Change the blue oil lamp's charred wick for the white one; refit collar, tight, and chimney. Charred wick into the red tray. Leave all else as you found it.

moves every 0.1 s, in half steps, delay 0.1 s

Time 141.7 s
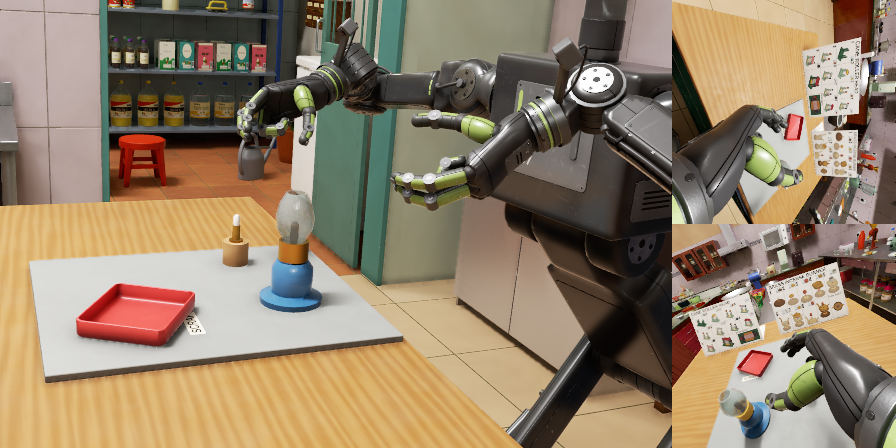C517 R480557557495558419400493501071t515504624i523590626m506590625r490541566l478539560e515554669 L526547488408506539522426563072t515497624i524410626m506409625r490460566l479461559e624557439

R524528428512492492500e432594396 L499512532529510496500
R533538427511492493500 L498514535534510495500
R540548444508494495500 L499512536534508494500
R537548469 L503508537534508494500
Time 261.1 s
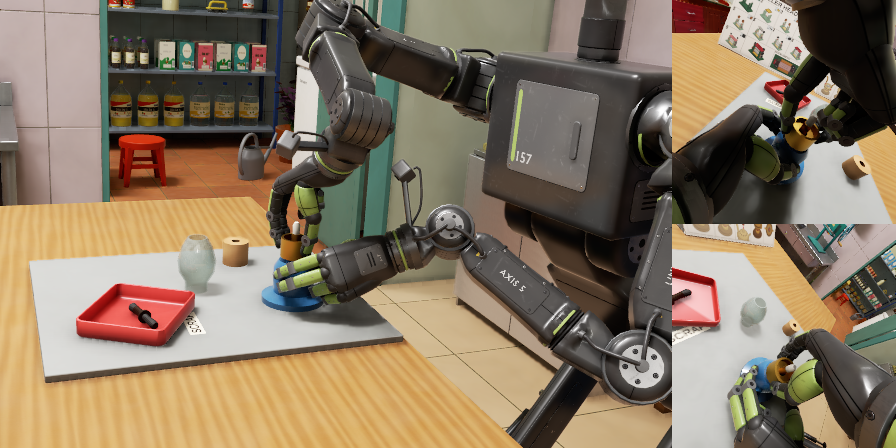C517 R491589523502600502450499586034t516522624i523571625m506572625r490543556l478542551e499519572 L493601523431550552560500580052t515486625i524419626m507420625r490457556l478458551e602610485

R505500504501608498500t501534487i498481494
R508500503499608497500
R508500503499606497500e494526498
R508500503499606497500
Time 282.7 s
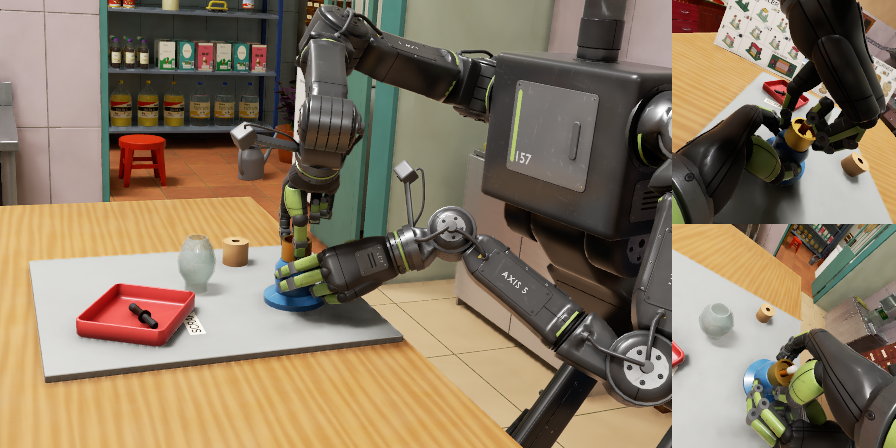C517 R491589524497600500480499598040t511517624i525570625m506574625r490543556l478542551e500521570 L493601523432550554562500578051t519487624i523419626m506421625r490457556l478458551e603609484

Rt503482500i500522500m500516500r500499504l500499503
R502498501500498500500t503487501i499517500m500512500r500497504l501497504
Rt503495501i499508500r500499506l501499505 Lt502461489m499516496
R502486501m500501500r500499503
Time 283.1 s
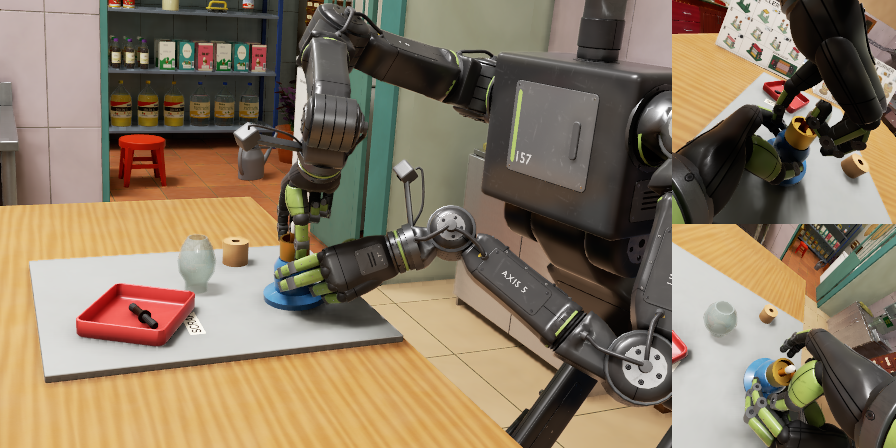C517 R491589524498600500477499597071t513504624i524590625m506589625r490540561l478539555e500521570 L493601523432550554562500579051t521487624i523419626m505422625r490457556l478458551e603610484

R502470501t502500500i500499500r500500502l500500503 Lt500461489
R502450501r500500502e515458501
R502432501l500500502e518448502
R502434501r500500502e513462505
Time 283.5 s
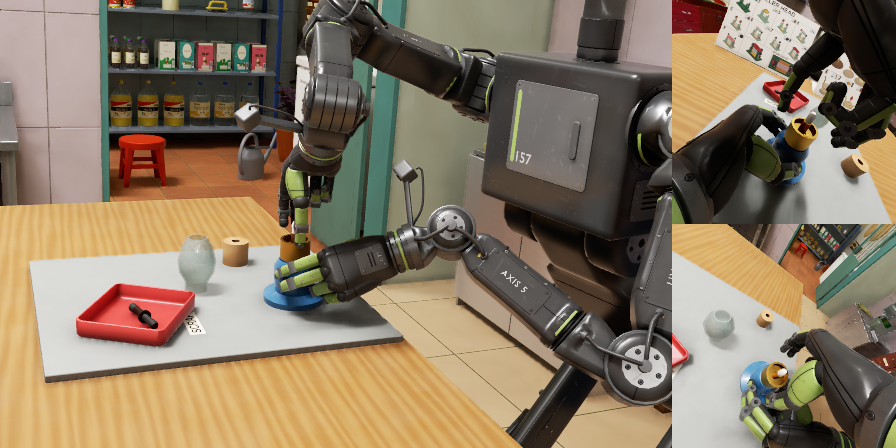C517 R491579524498600500477499597070t515504624i524589625m506589625r490540564l478539559e502513571 L493601523432550554562500579051t518487624i523419626m505422625r490457556l478458551e603609484

R501450503r500500502l501500501e511472504 Lt501461488
R501468503e511478500
hold
hold
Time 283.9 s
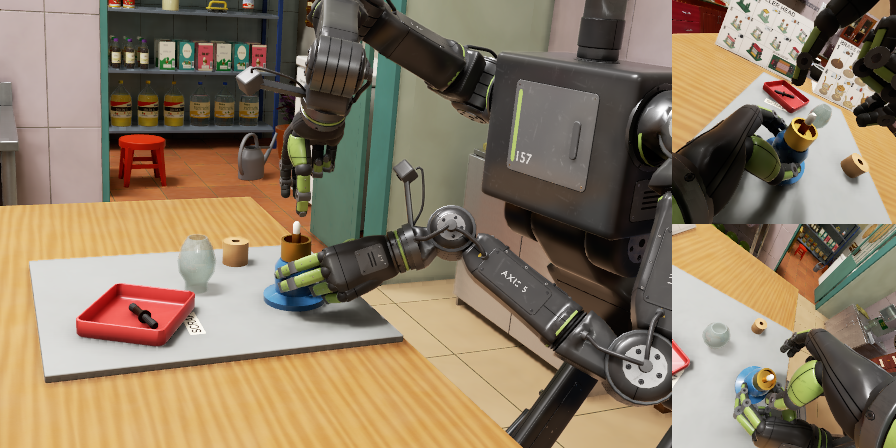C517 R491572524498600500477499597070t515504624i524589625m506589625r490540566l479539560e504508571 L493601523432550554562500579051t516487624i523419626m505421626r490457556l478458551e603609484

hold
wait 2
R501498503 Lt502461489m501517495
hold
hold
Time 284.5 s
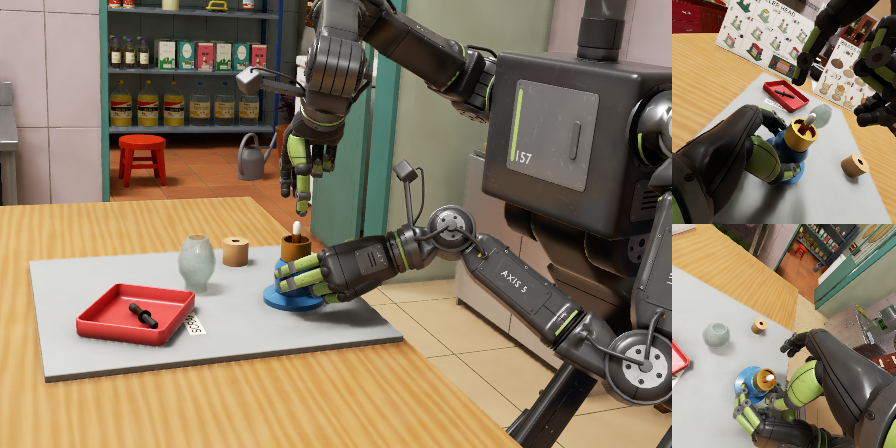C517 R491572524498600500477499597070t515504624i524589625m506589625r490540566l479539560e504509571 L493601523432550554562500579051t515486624i523419626m506421626r490457556l478458551e603609484

R501498503
hold
R501498503 Lt502472494i500514498m499513497
R494496504497490501500 Lt501492499i500504499m500504499
R486496508497478501500 Lt500501500i500499500m500499500
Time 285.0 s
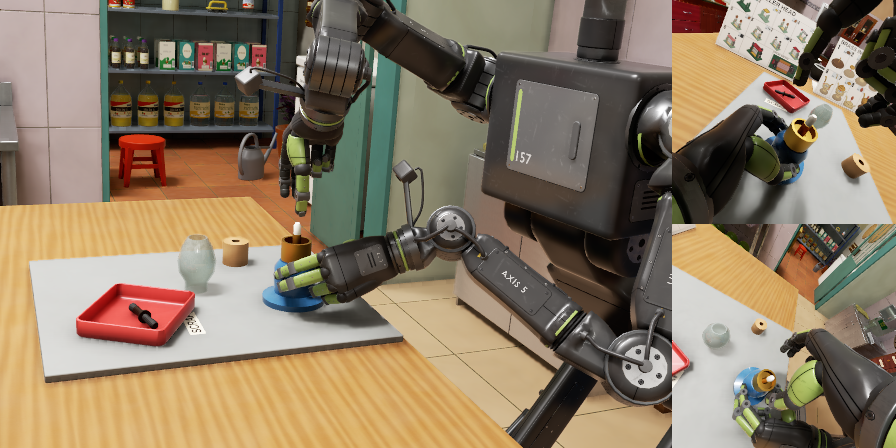C517 R490572524498600500476499597070t515504624i524589625m506589625r490540566l479539560e504508573 L493601522432550554562500579052t514487624i523419626m506420626r490457556l478458551e603609484

R481496512495464502500 Lt500503500i500497500m500497500
R473496516494452504500 Lt501506500i500495500m500495500
R461494518492438504500 Lt501512500i500488500m500488500r500501502l500501501
R454494521492426504500 Lt501508500i500491500m500493500r500502506l501502505
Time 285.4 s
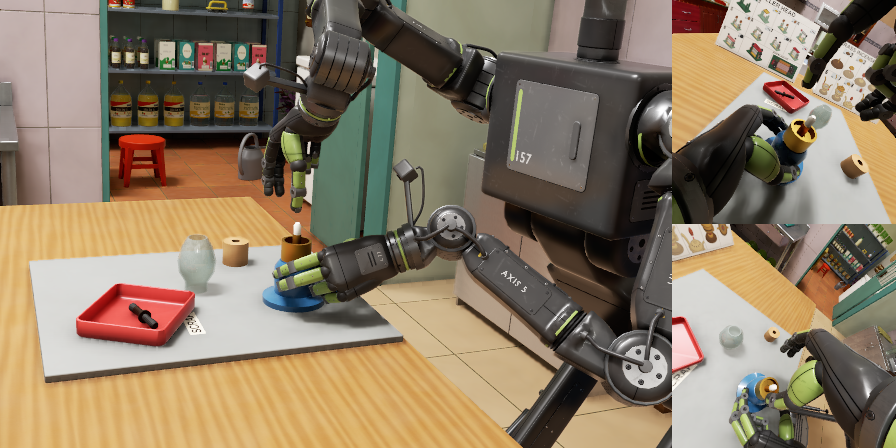C517 R483572527497600494441503581070t515504624i524589625m506589625r490540566l479539560e500505582 L494600523432549554562500579067t515494624i523412626m506413626r490457556l478459551e603609484

R449494524490420505500 Lt500503500i500499500r500501504l500501504
R447494523490418505500e479496608 L504498500t500498500m500501500r500503504l501501506
R447494523490416505500e482508613 L516492491r500501505
R447494523490414505500e483524620 L528486481l501501504
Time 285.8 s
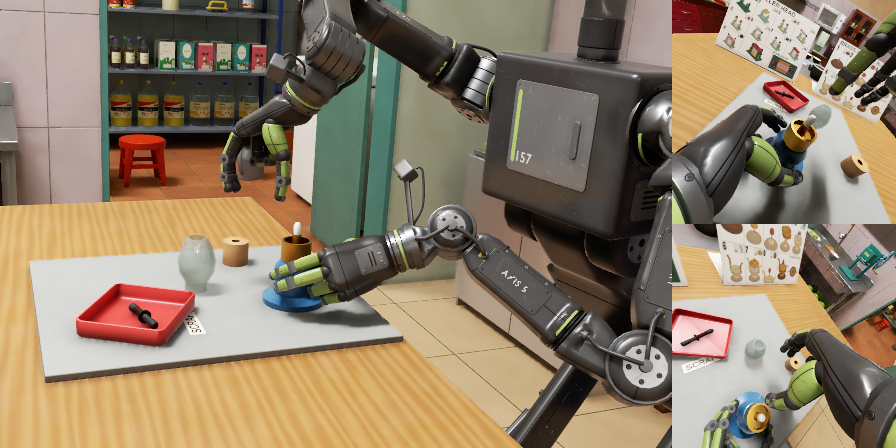C517 R473571531499599486408504538070t515504624i524589625m506589625r490540566l479539560e496505606 L494600522432550554562500579072t515497624i523410626m506410626r490460562l478461557e604609483

R447496523490414505500e488538619 L538480473r500499503
R447502523484418503500e493552612 L540478472r500500502
R444526524470430495500 L543474471
R443546526456446486500 L539474474
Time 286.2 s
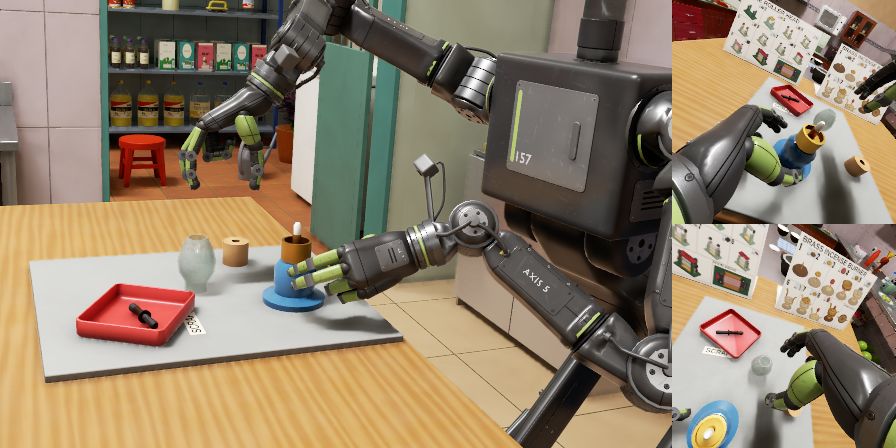C517 R460572536511596474405503469070t515504624i524589625m506589625r490540566l479539560e494516631 L503595516432550554562500579071t515496624i523410626m506410626r490460566l479461560e611608477

R450556524452462480500 L528478481
R458556521453476478500 L521482484
R461554518455482477500e497598525 L515488488
R464552517459484478500
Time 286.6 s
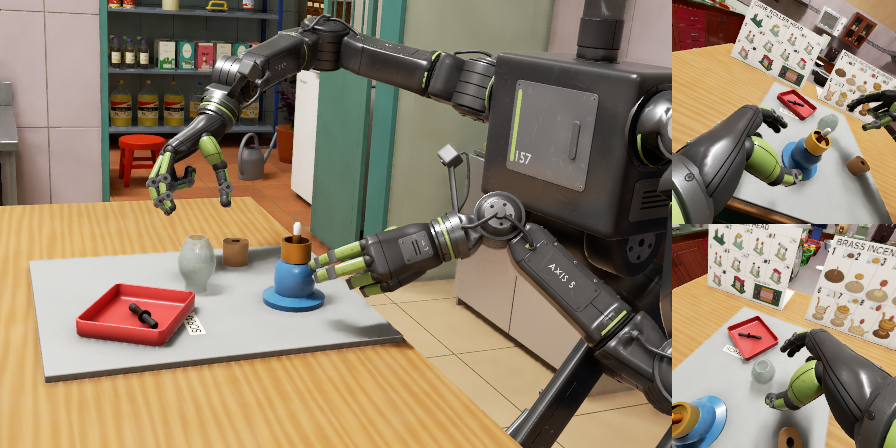C517 R452583539532582452414503449070t515504624i524589625m506589625r490540566l479539560e494536642 L508592512432550553562500579071t515496624i523410626m506410626r490460566l479461560e614606473

R472542513468486484500
R485524505480490490500e504574495
R496512500487494495500e505580491
R497510503491498497500e508566495
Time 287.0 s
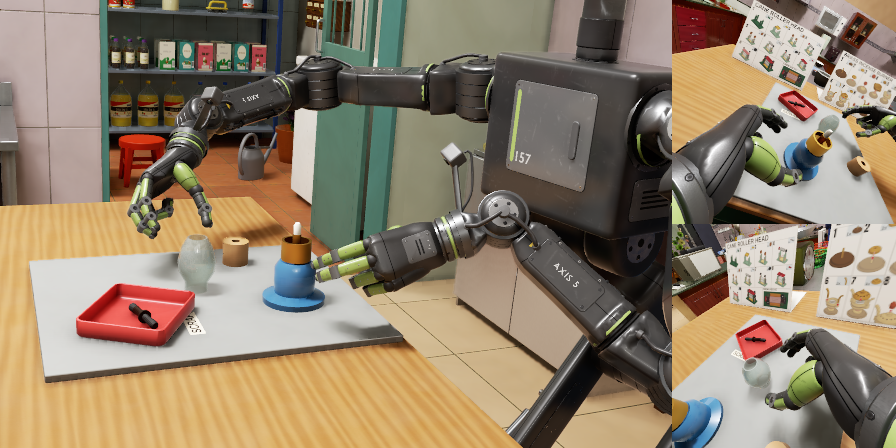C517 R446590541545566440420501440070t515504624i524589625m506589625r490540566l479539560e494554641 L508592512432550554562500579071t515496624i523410626m506410626r490460566l479461560e614606473

Re504532495
R502498501
hold
hold
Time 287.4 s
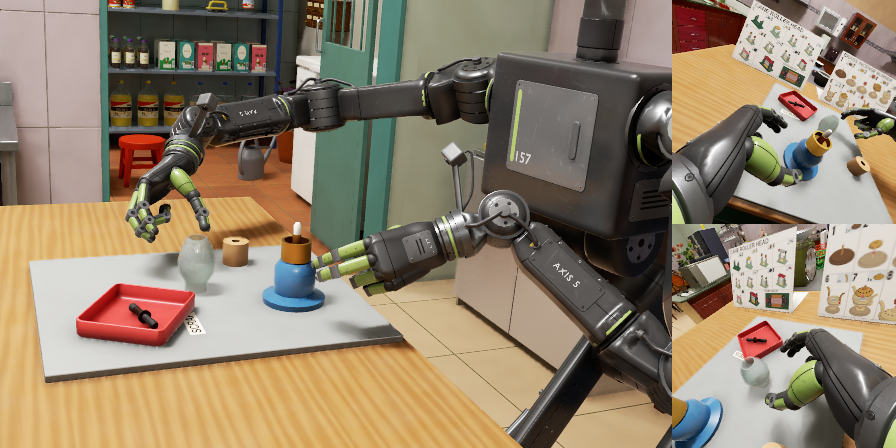C517 R446591541546563438420500440070t515504624i524589625m506589625r490540566l479539560e495558641 L508592512432550554562500579071t515496624i523410626m506410626r490460566l479461560e614606473

hold
hold
R503496497
hold
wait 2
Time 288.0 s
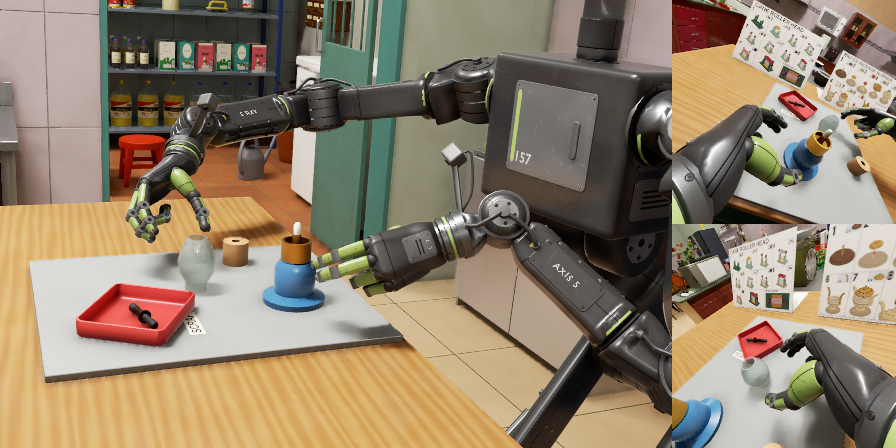C517 R446591541546563438420500440070t515504624i524589625m506589625r490540566l479539560e495558641 L508592512432550554562500579071t515496624i523410626m506410626r490460566l479461560e614606473

R511504487500498500500
R517512477
R523520468502498501500
R526522465502498501500
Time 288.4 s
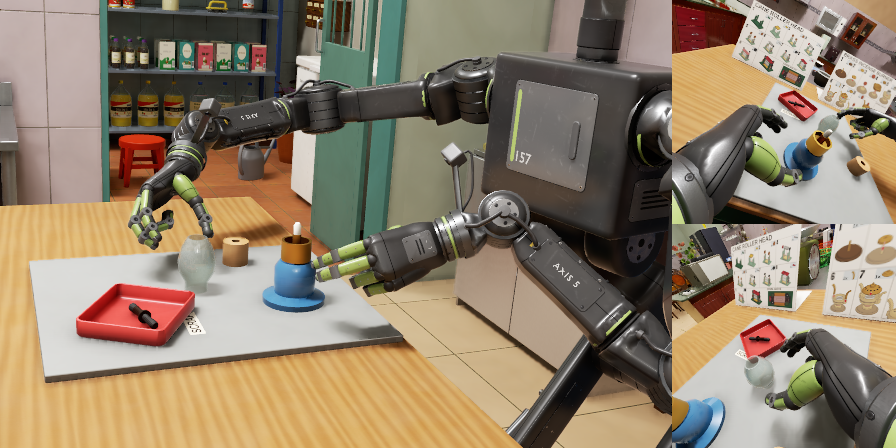C517 R449594536547564439421500439070t515504624i524589625m506589625r490540566l479539560e494559639 L508592512432550554562500579071t515496624i523410626m506410626r490460566l479461560e614606473

R528518465502498501500
R524512469
R520508473
R518504481
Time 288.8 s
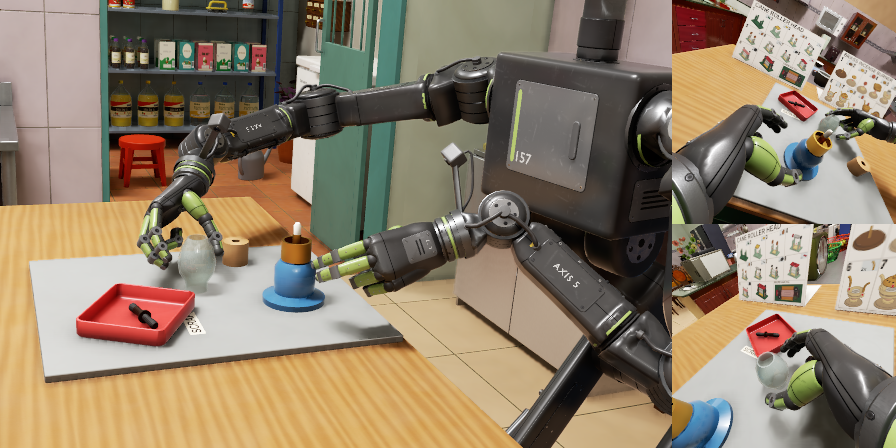C517 R453598530547564440421500438070t515504624i524589625m506589625r490540566l479539560e494561636 L508592512432550554562500579071t515496624i523410626m506410626r490460566l479461560e614606473

R512500490
hold
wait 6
Rt500505500i500494500m500495500
hold
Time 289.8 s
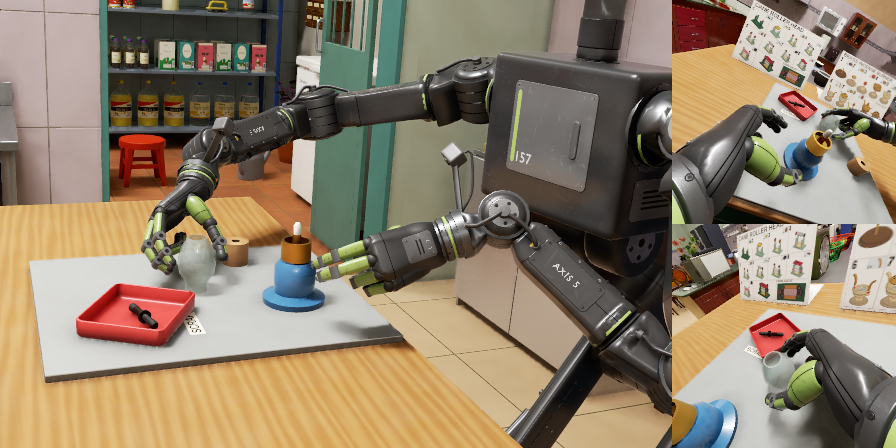C517 R455598528547564440421500438068t515505624i524588625m506588625r490540566l479539560e494561635 L508592512432550554562500579071t515496624i523410626m506410626r490460566l479461560e614606473

R503498499t500505500i500494500m500495500
Rt500505500i500495500m500495500
Ri500495500m500495500
R502498501t500504500i500495500m500495500
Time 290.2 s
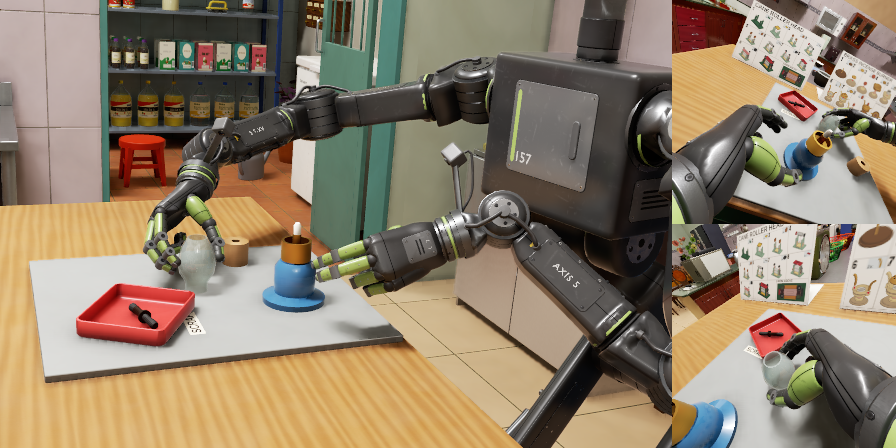C517 R455598528547564440421500438054t515511624i524580625m506581625r490540566l479539560e493561635 L508592512432550554562500579071t515496624i523410626m506410626r490460566l479461560e614606473

Rt500504500i500495500m500495500
Rt499504500i500500501m500495500
Rt500499500i500501500m500495500
Rt500507499i499496499m500497499r500500499
R503498499t501515498i499492499m500494498r500500497l500500497
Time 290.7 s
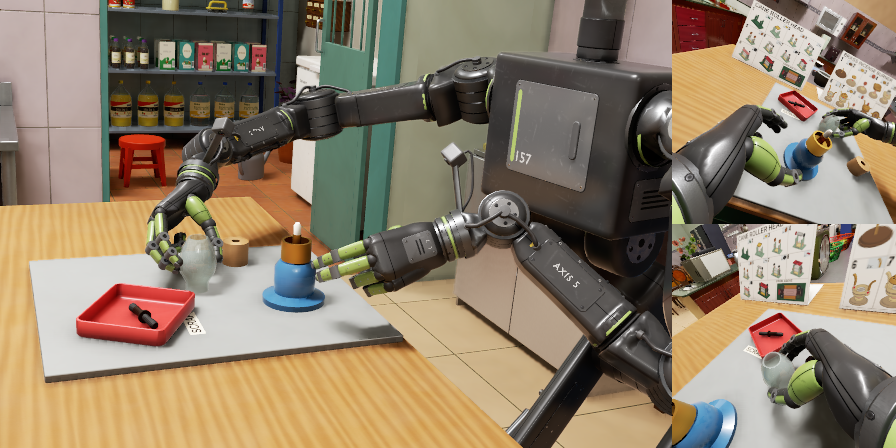C517 R454598528547564440421500438050t515512624i524577625m506576626r490540566l479539560e494561635 L508592512432550554562500579071t515496624i523410626m506410626r490460566l479461560e614606473

Rt501523496i499490498m500492497
Rt501521497r500500497l501500497
Rt501522496i499489498m500489497r500500497l501501498
Rt501521497l501501498
Rr500500497l500500498
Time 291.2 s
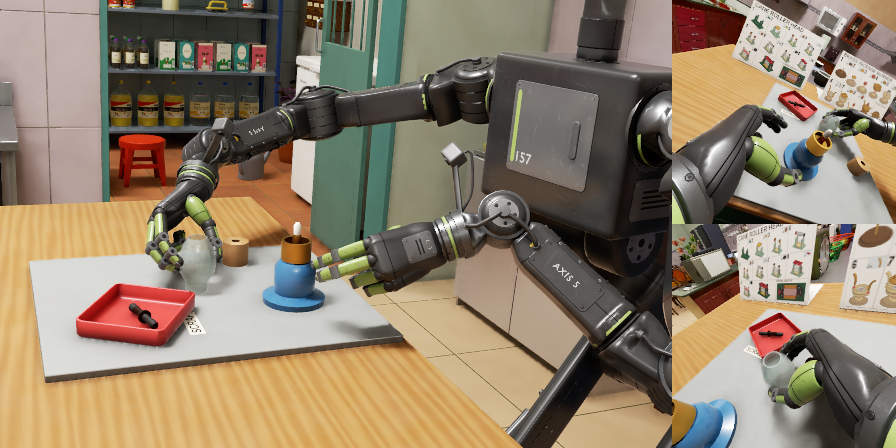C517 R454598528547564440421500438047t515514624i524577625m506576625r490540561l479540555e494561635 L508592512432550554562500579071t515496624i523410626m506410626r490460566l479461560e614606473

Rl500500498
R503484499r500501497l500500498
R503462499
R506436500500504500500r500501498l500501498
R515416499500510500500
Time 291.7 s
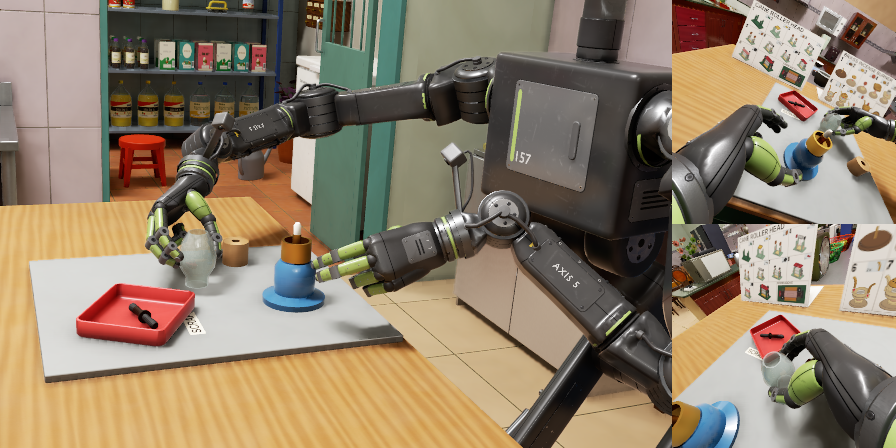C517 R454593528547564440421500439047t515514624i524577625m506576625r490541558l479540553e493557636 L508592512432550554562500579071t515496624i523410626m506410626r490460566l479461560e614606473

R526408499500518500500
R539410497502526501500t502521497r500501499l500501499e505436532
R550418497500530500500e509444533
R560430494498532499500e509472522 Le496502499
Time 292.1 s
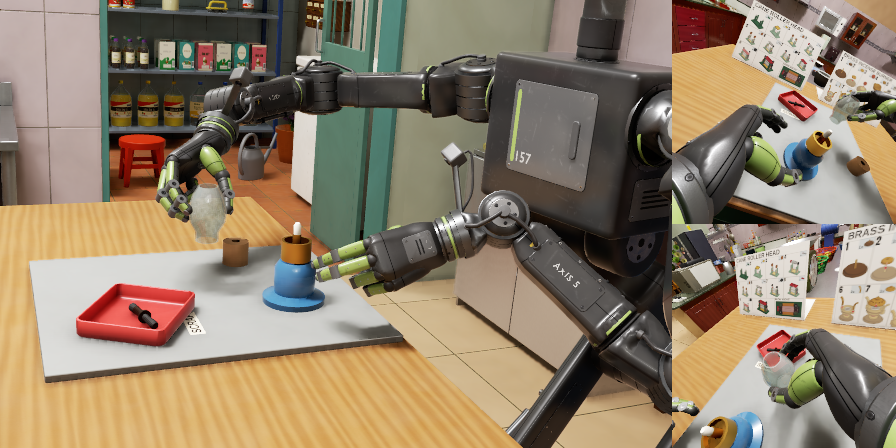C517 R461574528537565433412500452047t515514624i524577625m506576625r490542556l478542551e494545644 L508591512432550554562500579071t515496624i523410626m506410626r490460566l479461560e614606473

R566448495501532498500r499502499e505492510
R576462492500534500500 Le499494497
R589482490500534500500
R593490490498532499500
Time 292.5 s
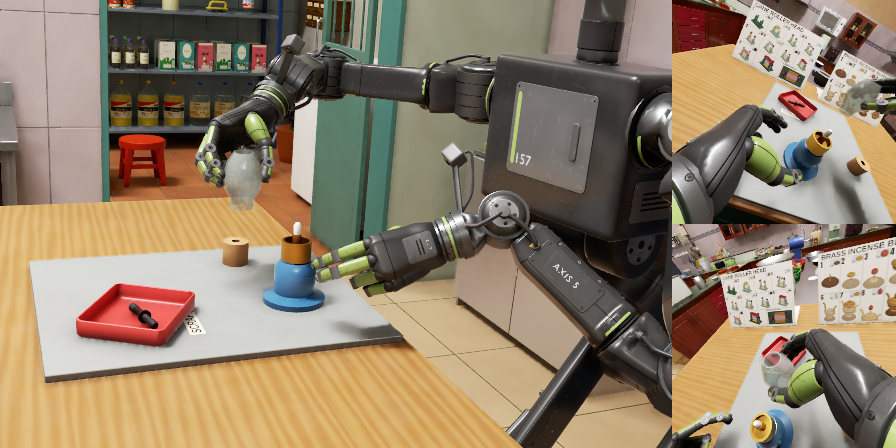C517 R475565527519565426403500475047t515514624i524577625m506576625r490543555l478542551e494543644 L508591512432550554562500579071t515496624i523410626m506410626r490460566l479461560e614606473

R588500492500528500500
R564506494500520500500
R538516495501512498500
R516516497501504498500
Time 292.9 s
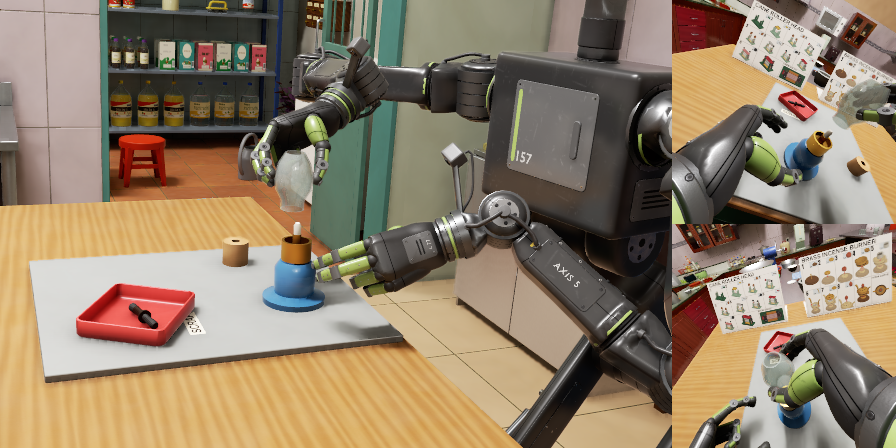C517 R491565525505564424400500494047t515514624i524577625m506576625r490543555l478542551e491545635 L508592512432550554562500579071t515496624i523410626m506410626r490460566l479461560e614606473

hold
hold
hold
R502506501499500502500
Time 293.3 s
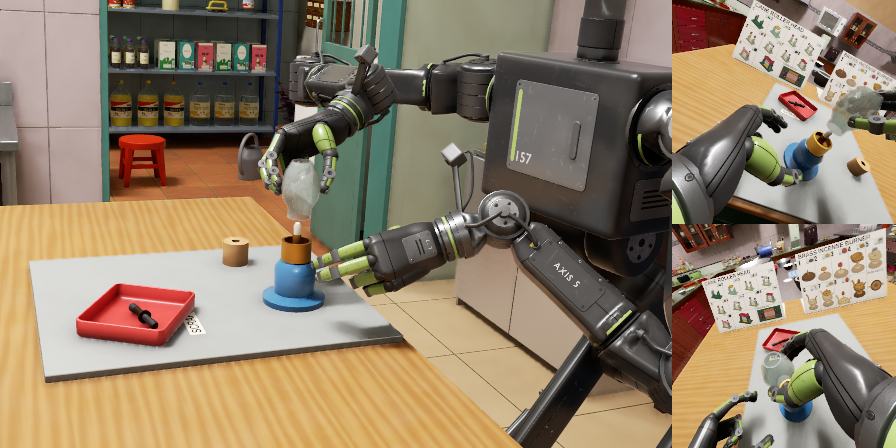C517 R492567525505565424400500494047t515514624i524577625m506576625r490543555l478542551e491546635 L508592512432550554562500579071t515496624i523410626m506410626r490460566l479461560e614606473

R501514503497500501500
R502522501
R502526501
R502522501
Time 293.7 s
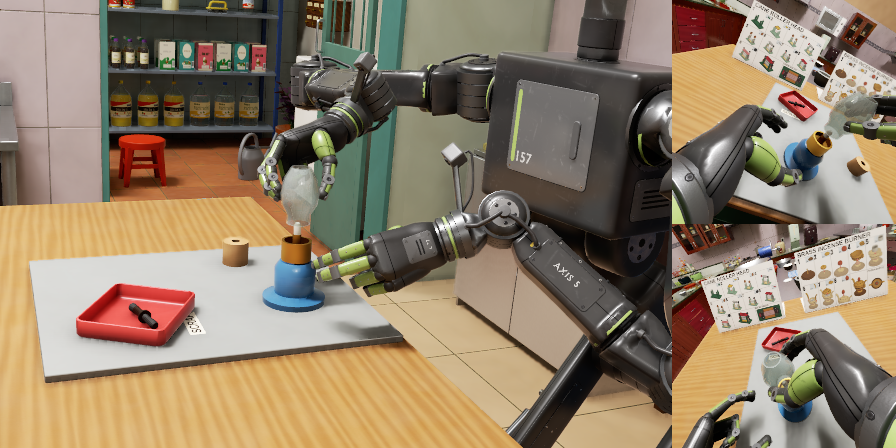C517 R491571525504564423400500494047t515514624i524577625m506576625r490543555l478542551e492548636 L508592512432550554562500579071t515496624i523410626m506410626r490460566l479461560e614606473

R502516501
hold
hold
hold
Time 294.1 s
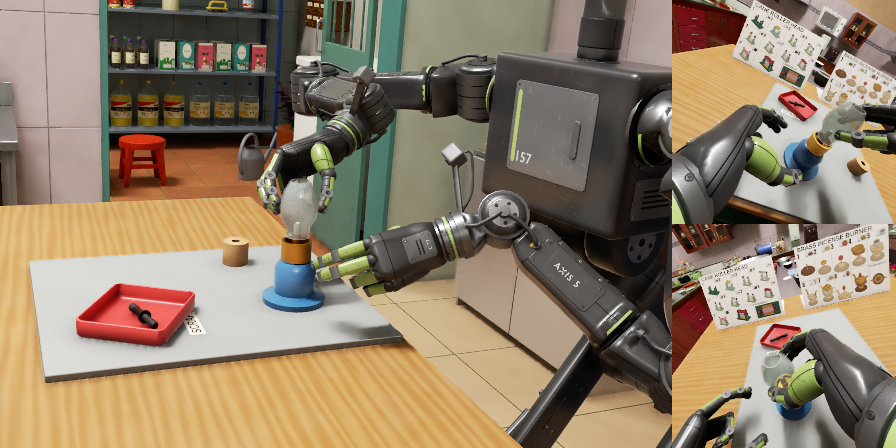C517 R491574525504564423400500494047t515514624i524577625m506576625r490543555l478542551e492550636 L508592512432550554562500579071t515496624i523410626m506410626r490460566l479461560e614606473

R503498499
hold
R501500498
hold
R502502501
R504504501
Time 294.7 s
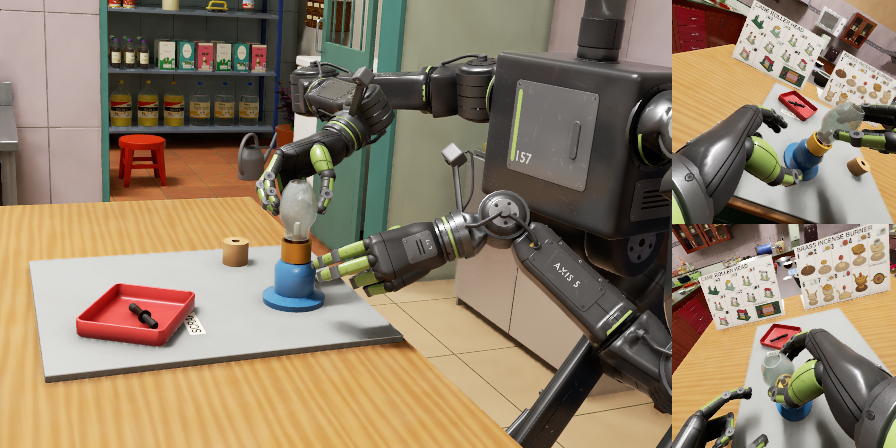C517 R491575525504564423400500494047t515514624i524577625m506576625r490543555l478542551e492550636 L508592512432550554562500579071t515496624i523410626m506410626r490460566l479461560e614606473

R504506501
R502506501t503522496m499490498
R503506499
R503506499
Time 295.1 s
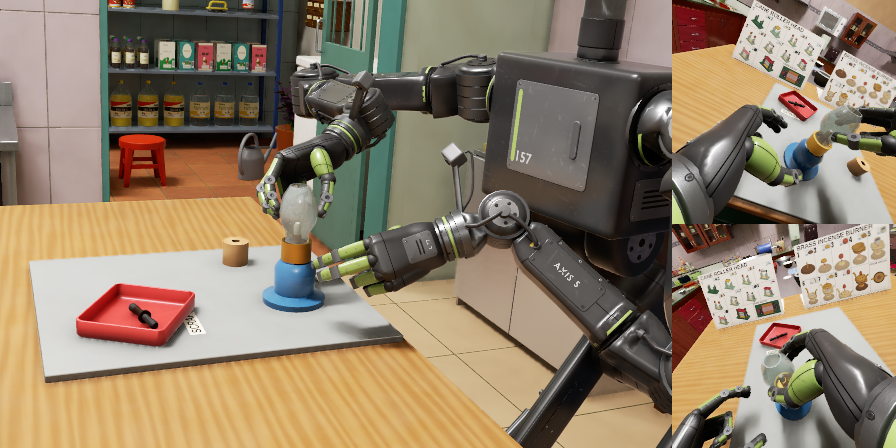C517 R491576525504564423400500494047t516514624i524577625m506576625r490543555l478542551e492551636 L508592512432550554562500579071t515496624i523410626m506410626r490460566l479461560e614606473

R502508501
R502508501
R503508499t500521496
R504508500
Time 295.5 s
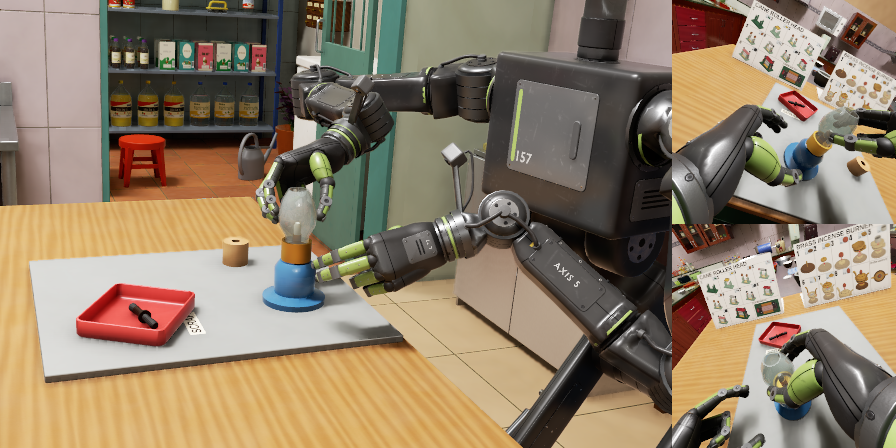C517 R491578525504563423400500494047t518514624i524577625m506576625r490543555l478542551e492552636 L508592512432550554562500579071t515496624i523410626m506410626r490460566l479461560e614606473

R504508500
R503510499
R503508499
Rt499521496
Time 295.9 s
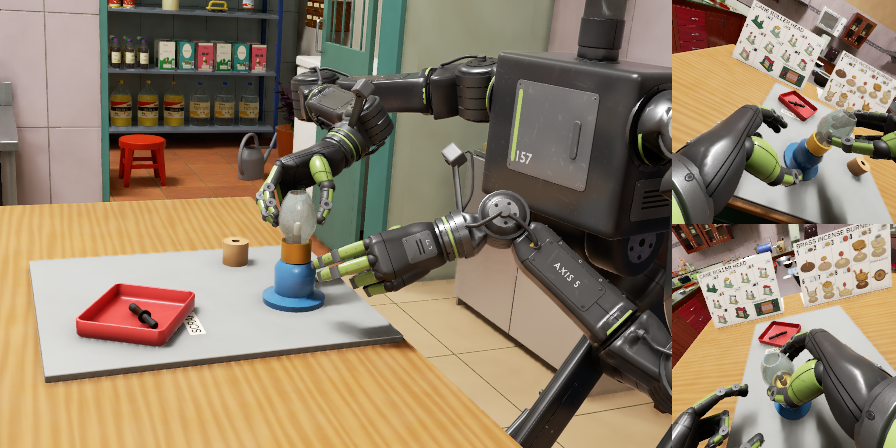C517 R491579525504563423400499494047t517514624i524577625m506576625r490543555l478542551e492553637 L508592512432550554562500579071t515496624i523410626m506410626r490460566l479461560e614606473

R503508499
hold
hold
R503502499t499511499i500494500m500495499
R503498499t500499500i500499500m500499500
